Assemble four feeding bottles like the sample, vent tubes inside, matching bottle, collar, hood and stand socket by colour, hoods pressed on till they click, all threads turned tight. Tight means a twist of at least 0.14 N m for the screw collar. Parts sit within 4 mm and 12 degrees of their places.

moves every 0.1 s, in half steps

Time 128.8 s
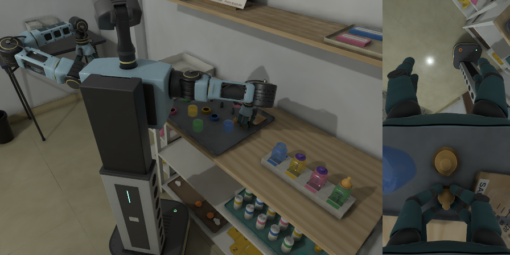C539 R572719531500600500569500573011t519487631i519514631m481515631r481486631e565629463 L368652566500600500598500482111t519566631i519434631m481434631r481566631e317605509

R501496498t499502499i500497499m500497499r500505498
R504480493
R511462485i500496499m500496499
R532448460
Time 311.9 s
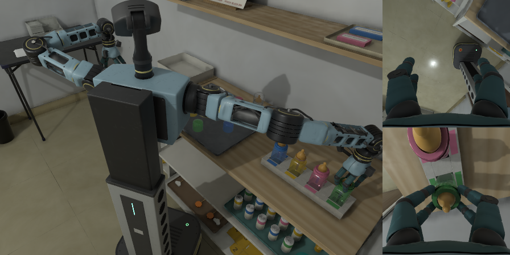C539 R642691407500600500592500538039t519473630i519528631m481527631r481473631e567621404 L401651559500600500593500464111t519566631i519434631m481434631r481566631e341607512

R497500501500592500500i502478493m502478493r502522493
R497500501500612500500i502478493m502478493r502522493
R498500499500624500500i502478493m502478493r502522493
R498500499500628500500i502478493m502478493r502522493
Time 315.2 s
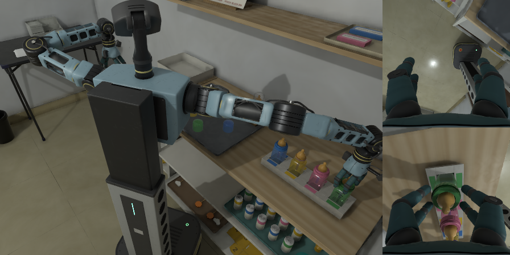C539 R642692407500600500419500442054t519465631i519535631m481535631r481465631e568616407 L401651559500600500593500464111t519566631i519434631m481434631r481566631e341607512

R498498499501384498500
R498498499501372498500
R498498499500368500500
R498498499498368499500
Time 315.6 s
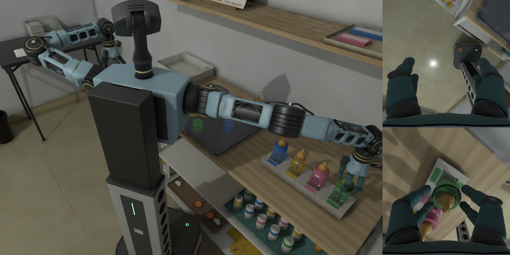C539 R642692407500600500477500403054t519465631i519535631m481535631r481465631e568617406 L401651559500600500593500464111t519566631i519434631m481434631r481566631e341607512

R498498499500368500500
R498498499500368500500
R498498499500366500500
R498498499501366498500
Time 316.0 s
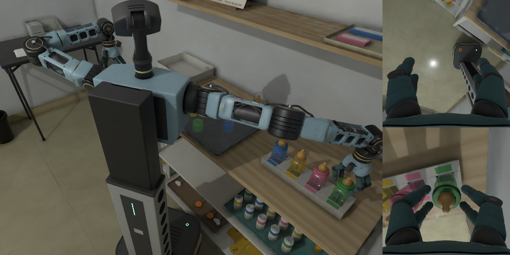C539 R642692407500600500553500415054t519465631i519535631m481535631r481465631e567619406 L401651559500600500593500464111t519566631i519434631m481434631r481566631e341607512

R498498499501366498500
R498498499500368500500
R498498499500368500500
R498498499500368500500
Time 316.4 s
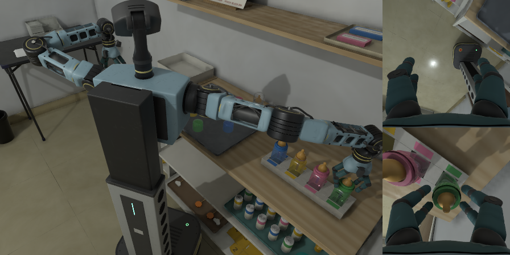C539 R642692408500600500598500478054t519465631i519535631m481535631r481465631e567620405 L401651559500600500593500464111t519566631i519434631m481434631r481566631e341607512

R498498499500368500500
R498498499500366500500
R498498499500366500500
R498498499500366500500
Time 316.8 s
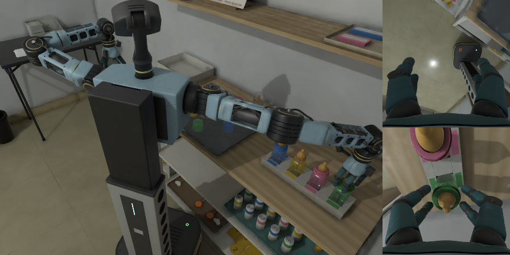C539 R642691407500600500584500554054t519465631i519535631m481535631r481465631e567621404 L401651559500600500593500464111t519566631i519434631m481434631r481566631e341607512

R498498499500368500500
R498498499500368500500
R498498499500368500500
R498498499500368500500
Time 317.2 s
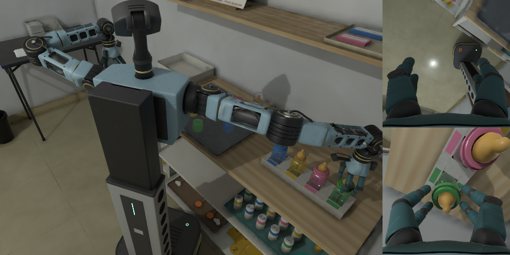C539 R642691407500600500521500598054t519465631i519535631m481535631r481465631e567622404 L401651559500600500593500464111t519566631i519434631m481434631r481566631e341607512

R498498499500372500500
R498500499501388498500
R498500499501412498500
R498498499500448500500
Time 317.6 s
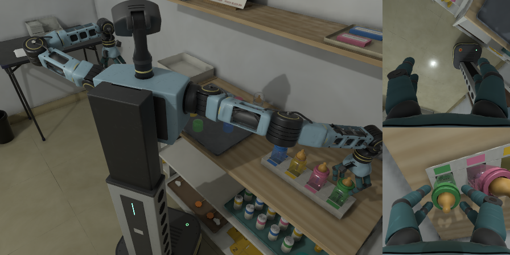C539 R642692407500600500460500591054t519465631i519535631m481535631r481465631e566623404 L401651559500600500593500464111t519566631i519434631m481434631r481566631e341607512

R498498499500476500500
hold
Rt500505500i500495500m500495500r500505500
hold
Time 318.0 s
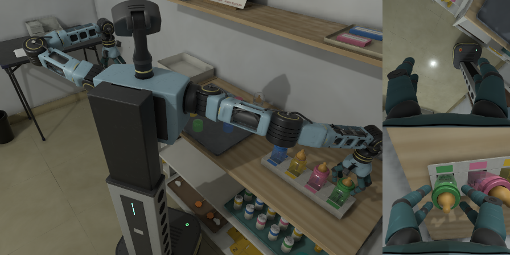C539 R642692407500600500445500584053t519465631i519535631m481535631r481465631e567623404 L401651559500600500593500464111t519566631i519434631m481434631r481566631e341607512

Rt500505500i500495500m500495500r500505500
Rt500505500i500495500m500495500r500505500
Rt500505500i500495500m500495500r500505500
Rt500506500i500499500m500495500r500500501
